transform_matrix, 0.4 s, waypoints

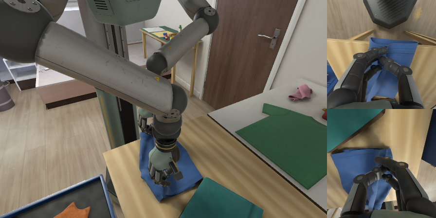R 442 -339 72, 0 -7 -100, -50 -87 6, 0, tips 0 4 140, 23 -6 142, 0 12 149, -23 -2 143. L 252 -166 57, -2 -6 -100, 49 87 -7, 0, tips 0 4 142, 23 4 142, 0 -14 149, -23 2 143. Base. Camera 624 -618 594, -44 67 -59, 84 55 0
right matrix: 0.867 -0.498 0.002 0.442 -0.496 -0.865 -0.074 -0.339 0.038 0.063 -0.997 0.072; gripper: 0.000; thumb: 0.000 0.004 0.140; index: 0.023 -0.006 0.142; middle: 0.000 0.012 0.149; ring: -0.023 -0.002 0.143
left matrix: -0.869 0.494 -0.023 0.252 0.495 0.867 -0.063 -0.166 -0.011 -0.066 -0.998 0.057; gripper: 0.000; thumb: 0.000 0.004 0.142; index: 0.023 0.004 0.142; middle: 0.000 -0.014 0.149; ring: -0.023 0.002 0.143
base: 0.000 0.000 0.000

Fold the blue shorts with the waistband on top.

right matrix: 0.867 -0.498 0.005 0.440 -0.497 -0.865 -0.074 -0.343 0.041 0.062 -0.997 0.064; thumb: 0.000 0.013 0.134; middle: 0.000 -0.007 0.141; ring: -0.023 -0.004 0.142
left matrix: -0.870 0.493 -0.021 0.250 0.493 0.868 -0.060 -0.167 -0.012 -0.063 -0.998 0.052; thumb: 0.000 -0.011 0.134; index: 0.023 0.003 0.142; middle: 0.000 0.005 0.141; ring: -0.023 0.005 0.142
base: 0.000 0.001 0.000
